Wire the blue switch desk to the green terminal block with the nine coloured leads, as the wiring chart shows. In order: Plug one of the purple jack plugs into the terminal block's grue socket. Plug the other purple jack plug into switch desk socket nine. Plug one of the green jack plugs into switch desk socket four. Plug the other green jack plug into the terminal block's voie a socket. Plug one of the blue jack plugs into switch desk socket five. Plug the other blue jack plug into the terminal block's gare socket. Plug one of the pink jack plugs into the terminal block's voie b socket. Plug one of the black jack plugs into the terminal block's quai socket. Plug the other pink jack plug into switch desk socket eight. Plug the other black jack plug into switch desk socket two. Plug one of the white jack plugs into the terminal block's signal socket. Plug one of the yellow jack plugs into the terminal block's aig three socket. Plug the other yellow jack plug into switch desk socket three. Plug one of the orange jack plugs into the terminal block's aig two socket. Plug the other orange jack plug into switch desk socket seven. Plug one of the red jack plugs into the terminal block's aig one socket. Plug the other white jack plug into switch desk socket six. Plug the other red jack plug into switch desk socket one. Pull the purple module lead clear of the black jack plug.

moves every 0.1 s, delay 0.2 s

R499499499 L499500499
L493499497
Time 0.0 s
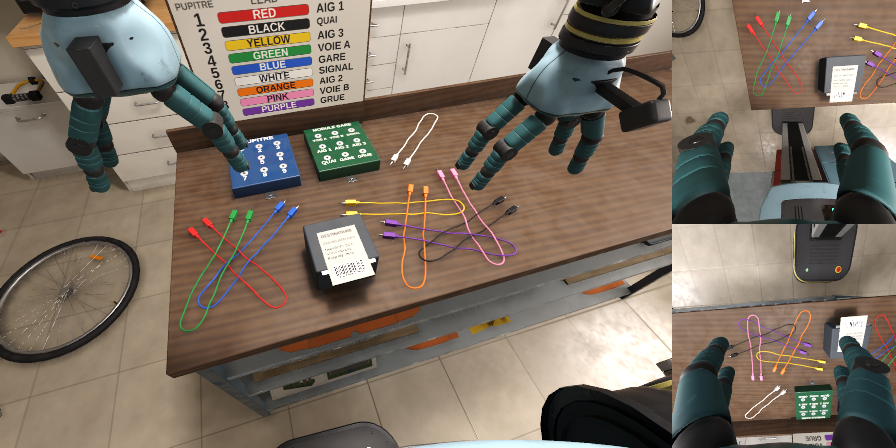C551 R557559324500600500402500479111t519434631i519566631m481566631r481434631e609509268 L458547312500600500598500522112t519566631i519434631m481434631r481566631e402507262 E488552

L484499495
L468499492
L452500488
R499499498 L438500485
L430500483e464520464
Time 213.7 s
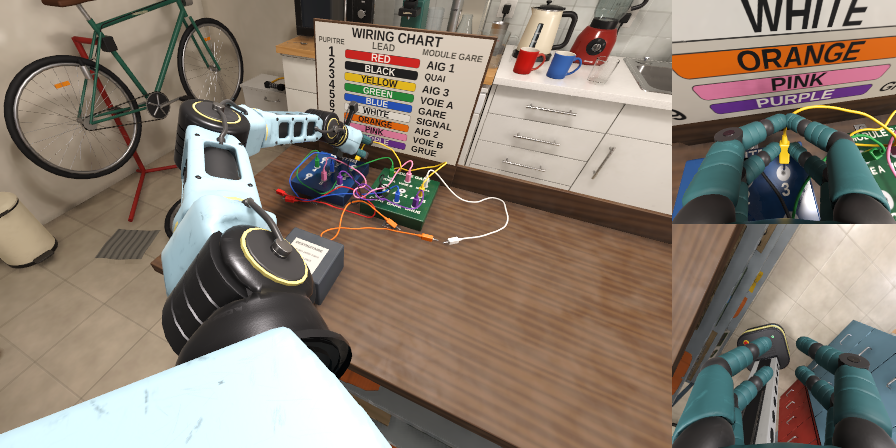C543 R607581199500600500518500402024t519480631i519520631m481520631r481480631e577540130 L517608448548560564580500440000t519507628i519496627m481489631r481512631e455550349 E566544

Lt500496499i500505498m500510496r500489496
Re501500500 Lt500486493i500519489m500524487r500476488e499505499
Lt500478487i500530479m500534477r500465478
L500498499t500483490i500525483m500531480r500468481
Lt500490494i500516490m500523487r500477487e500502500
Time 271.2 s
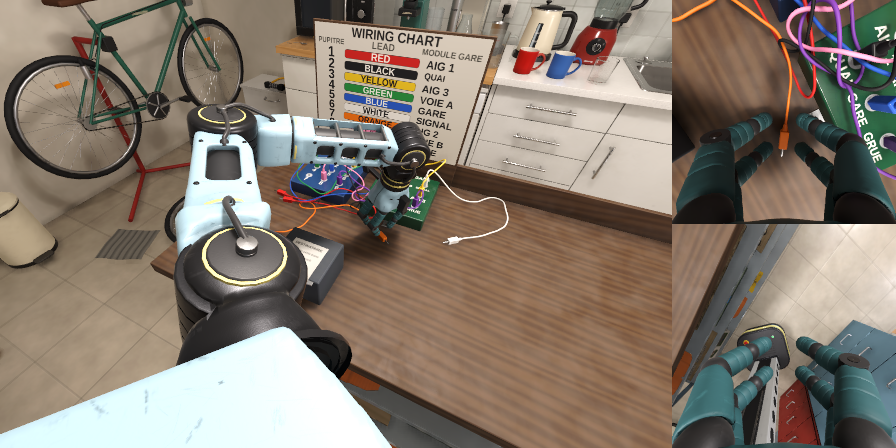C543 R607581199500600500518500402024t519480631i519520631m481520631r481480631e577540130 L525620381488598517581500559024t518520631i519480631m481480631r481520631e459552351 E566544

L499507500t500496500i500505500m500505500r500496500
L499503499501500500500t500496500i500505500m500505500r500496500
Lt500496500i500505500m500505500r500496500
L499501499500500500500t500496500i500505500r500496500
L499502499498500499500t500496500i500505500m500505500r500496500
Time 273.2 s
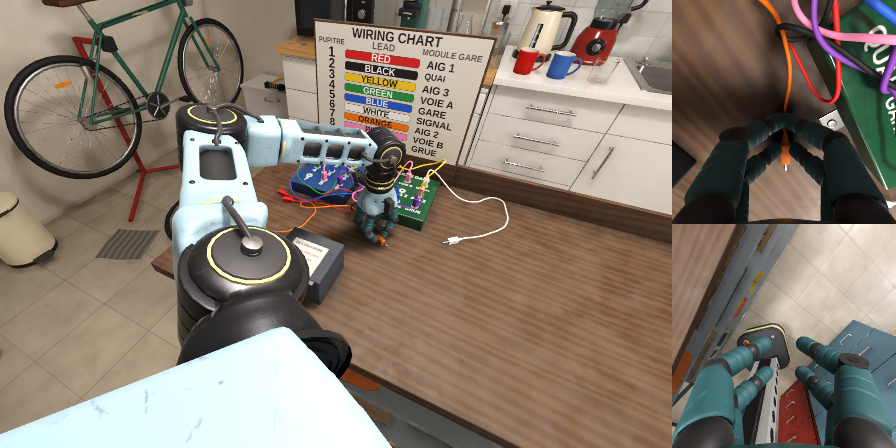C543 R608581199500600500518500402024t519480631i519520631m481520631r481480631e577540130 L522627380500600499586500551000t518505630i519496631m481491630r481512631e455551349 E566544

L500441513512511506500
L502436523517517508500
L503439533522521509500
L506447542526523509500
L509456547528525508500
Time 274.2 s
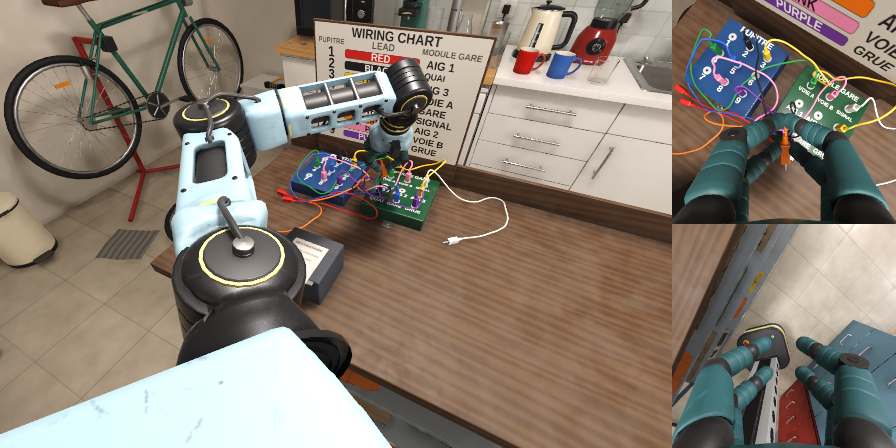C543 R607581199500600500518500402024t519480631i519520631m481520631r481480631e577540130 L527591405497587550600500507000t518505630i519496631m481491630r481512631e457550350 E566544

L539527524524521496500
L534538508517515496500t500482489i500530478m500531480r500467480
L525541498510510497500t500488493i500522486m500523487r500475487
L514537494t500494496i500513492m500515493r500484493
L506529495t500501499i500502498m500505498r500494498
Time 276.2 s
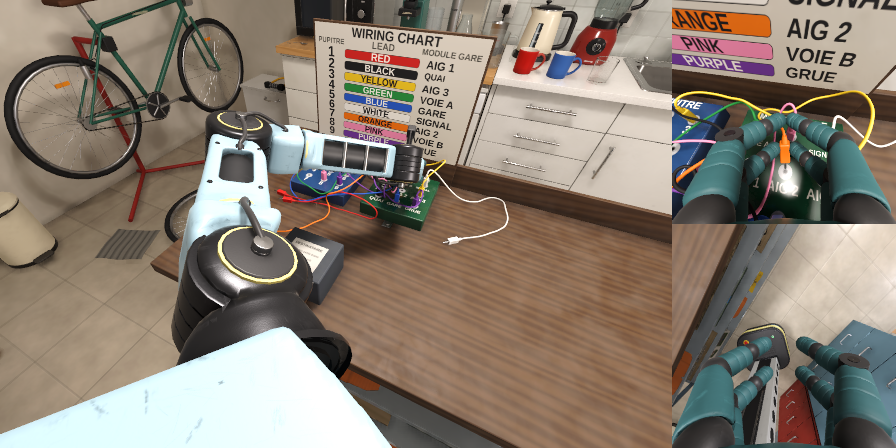C543 R607581199500600500518500402024t519480631i519520631m481520631r481480631e577540130 L545609420523557579596500472000t518509630i519495629m481489631r481513631e463555352 E566544

L499503495t500480488m500535476r500464477
L498501494t500480489i500529479
L497500493t500480489i500529479
L496500491t500479489
L496500489i500530479
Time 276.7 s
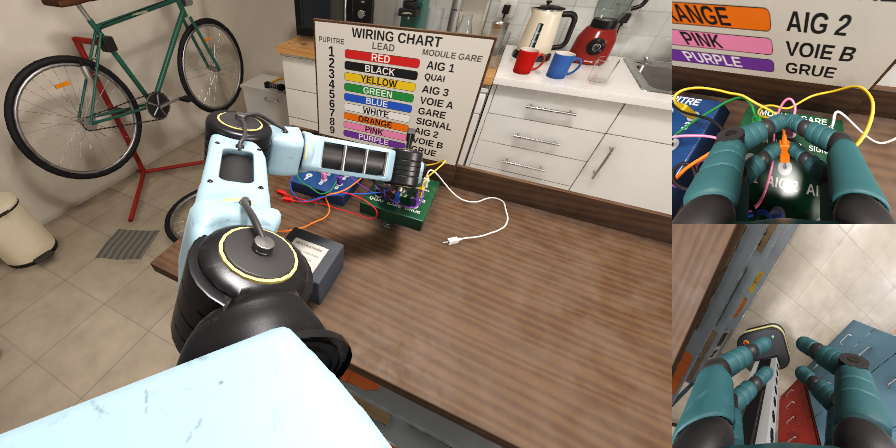C543 R607581199500600500518500402024t519480631i519520631m481520631r481480631e577540130 L545610418523557579596500472000t518507628i519497628m481490631r481512631e463555352 E566544

L496501488
L497503488t500479488i500531478
L498504491
L499506495t500478488
L499505498i500532477
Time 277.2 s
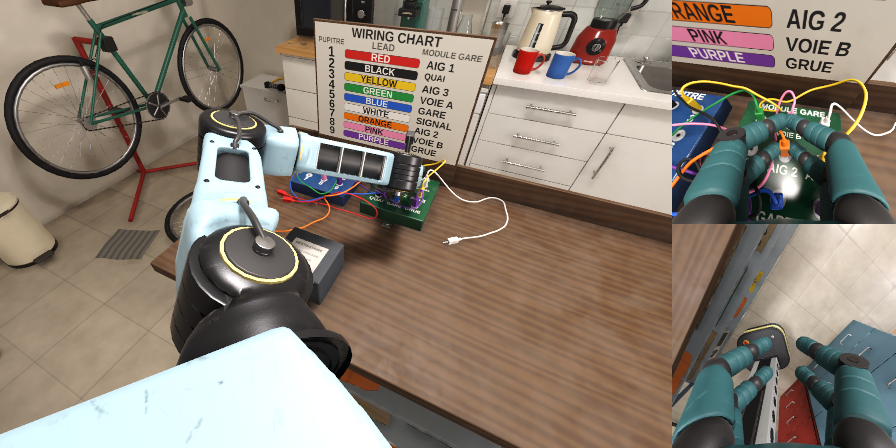C543 R607581199500600500518500402024t519480631i519520631m481520631r481480631e577540130 L543610414523557579596500472000t518506629i519497629m481490631r481512631e461554351 E566544

hold
Lt500478487
Lr500466477
hold
hold
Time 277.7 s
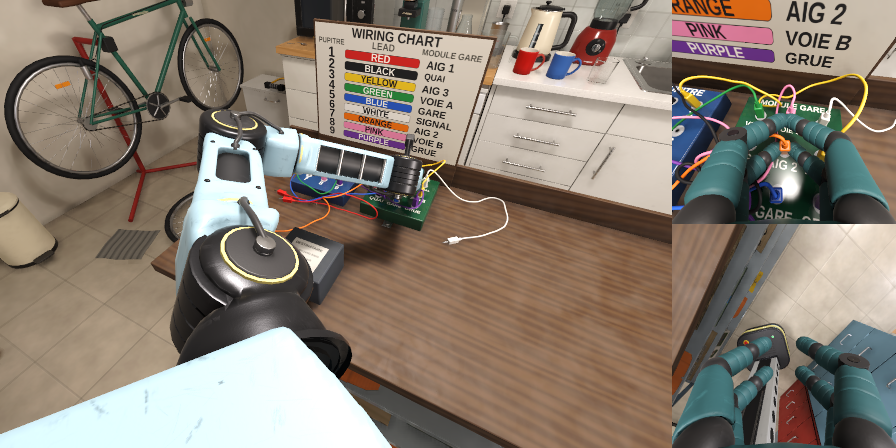C543 R608581199500600500518500402024t519480631i519520631m481520631r481480631e577540130 L543611414523557579596500472000t518506630i519497630m481491631r481511631e461554351 E566544

hold
L500505501
L500508501
L501510502
L501512503
L501513504
L500513504
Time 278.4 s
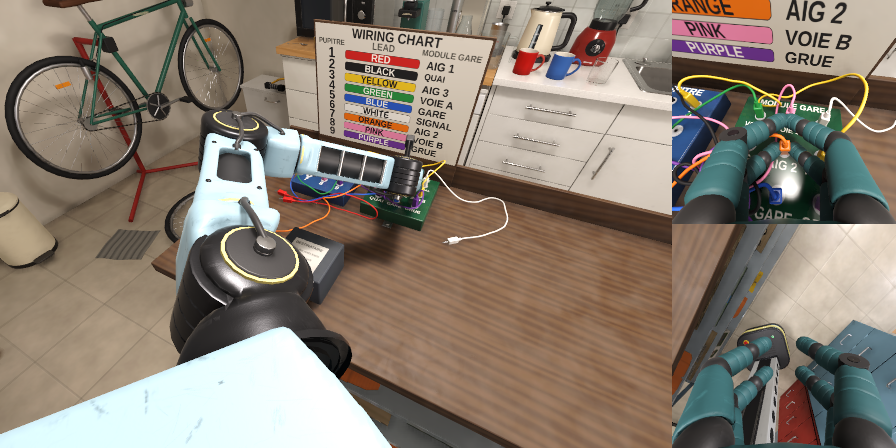C543 R608581199500600500518500402024t519480631i519520631m481520631r481480631e577540131 L544611415523557579596500472000t518506630i519497630m481491631r481512631e462555352 E566544

L501511504
L501511504
hold
hold
hold
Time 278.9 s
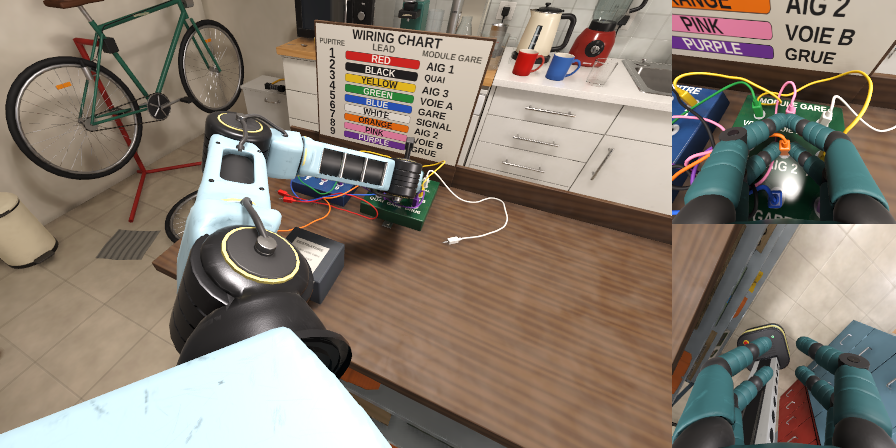C543 R608582199500600500518500402024t519480631i519520631m481520631r481480631e577540132 L544613416523557579596500472000t518506630i519497630m481490631r481511631e463555353 E566544

L500505502i500531476r500466477
L499501499t500486492i500522485m500525484r500474485
L499500499t500501499i500501497m500506496r500493496
L499498498t500512501i500485501m500492500r500507500
L496493490t500513502i500482502m500490501r500509501
L492484481500499500500i500485502m500490501r500510501
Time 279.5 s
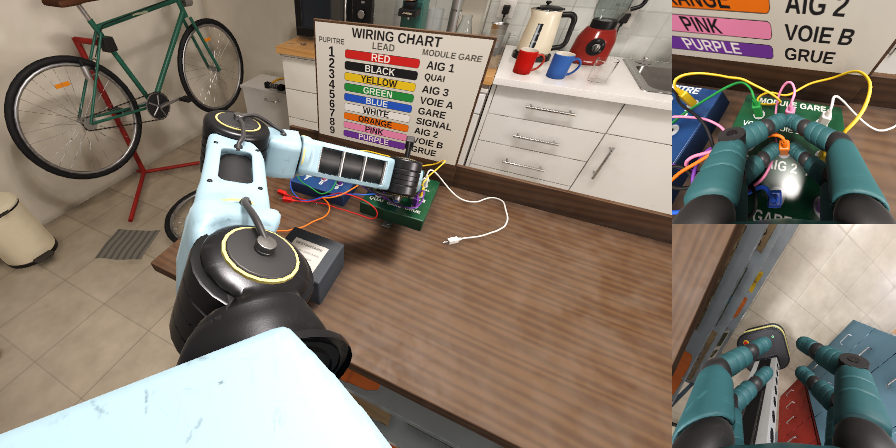C543 R608581199500600500519500402024t519480631i519520631m481520631r481480631e577540130 L544613414523557579596500471000t518508629i519495629m481489630r481512630e462555351 E566544

L484473470499494500500i500493501r500508501
L476465465497487500500m500498500r500506500
L467467468494476501500r500503500
L460473477491465501500m500501500r500499500
L457481486489458500500r500497500
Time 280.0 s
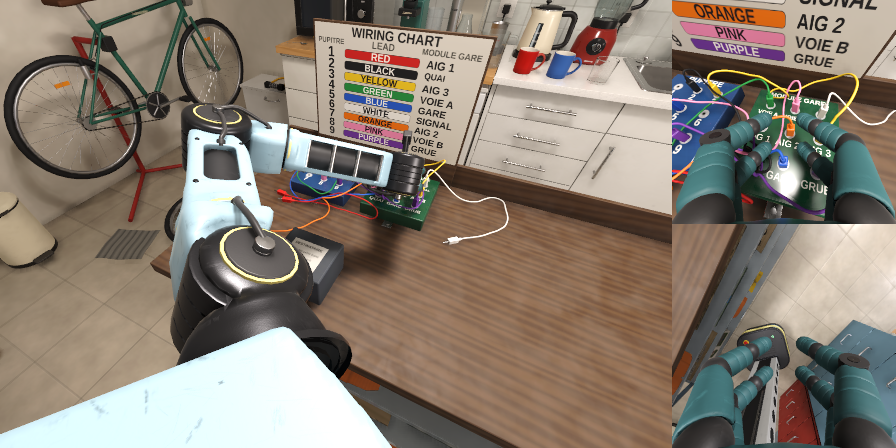C543 R607581199500600500518500402024t519480631i519520631m481520631r481480631e577540130 L538604405516559579598500480024t518520631i519480631m481479631r481523631e457552350 E566544

L456487492488454499500
L457491495488453498500
L458494496488453496500
L459495497489453495500
L460497497490452494500
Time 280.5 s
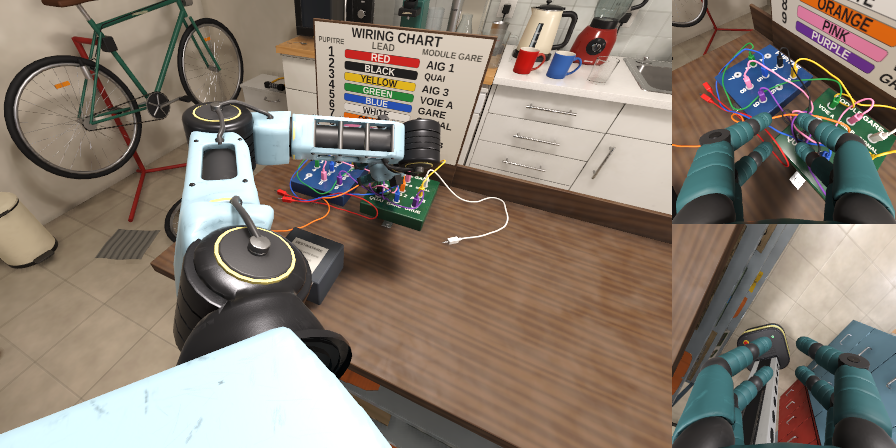C543 R607581199500600500519500402024t519480631i519520631m481520631r481480631e577540130 L519597400473571565592499539024t518520632i519480631m481480631r481521631e458551350 E566544

L461497496492452492500
L462498496493452491500
L463498495494452490500
L463499495495453489500
L464499494497453489500
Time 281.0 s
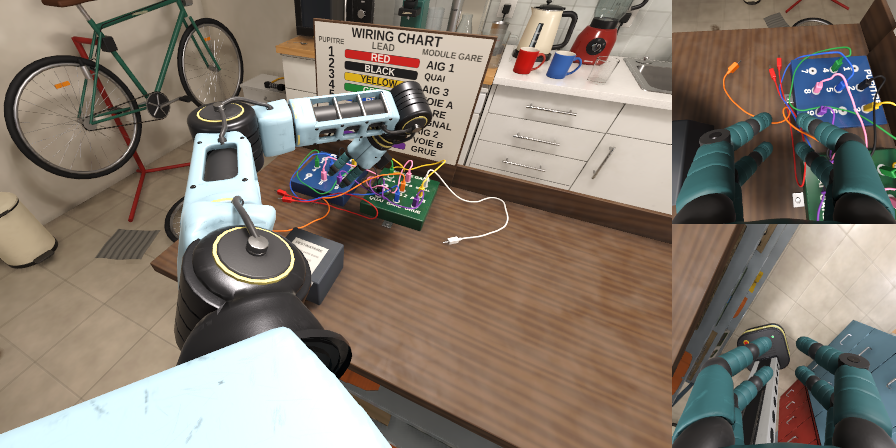C543 R607581199500600500518500402024t519480631i519520631m481520631r481480631e577540130 L502597397449582527546499589024t518520632i519480631m481480631r481521631e460551351 E566544

L465500494499453489500
L466500493501453489500
L466500493502453489500
L466501493504454489500e471491486
L467501492505454489500e469494484
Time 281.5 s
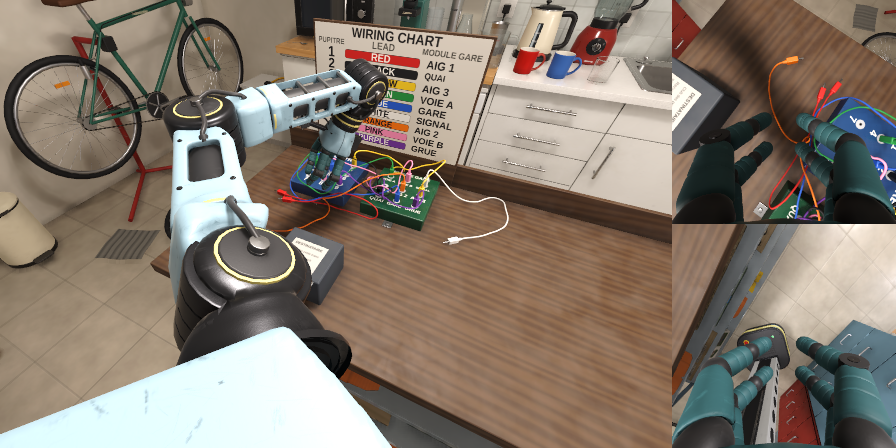C543 R607581199500600500518500402024t519480631i519520631m481520631r481480631e577540130 L488597394458590491479500598024t518520632i519480631m481480631r481521631e454548349 E566544

L468502492506454490500e467495480
L468503491507453491500e466494477
L467504492509453493500
L467505492510454494500
L467507493511454495500
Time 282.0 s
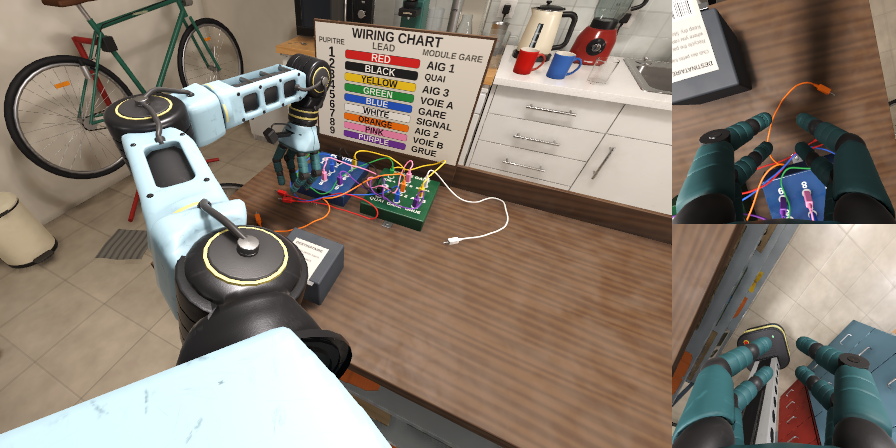C543 R608581199500600500518500402024t519480631i519520631m481520631r481480631e577540130 L475599391483596479422500562024t518520632i519480631m481480631r481521631e441545341 E566544

L467509493511454496500
L466514494511454498500e473499469
L465519495511456499500
L468525496510461500500
L473529497508467501500
